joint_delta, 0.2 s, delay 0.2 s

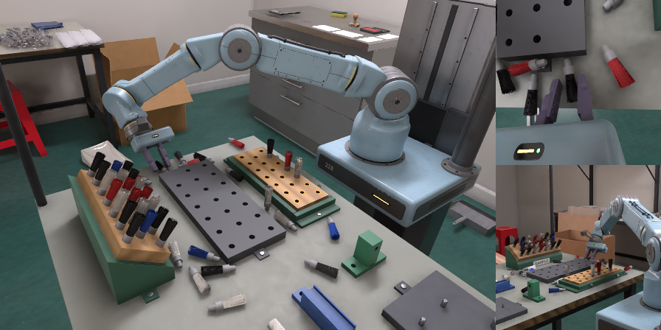R joints 35 70 6 52 -6 110 8, 626 -228 814, -9 73 -68, 99 12 1, 26. Torso joints 466. Base. Camera 879 525 1307, -49 -69 -53, -83 56 3

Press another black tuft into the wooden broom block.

R499504500494494507496474 B500500500
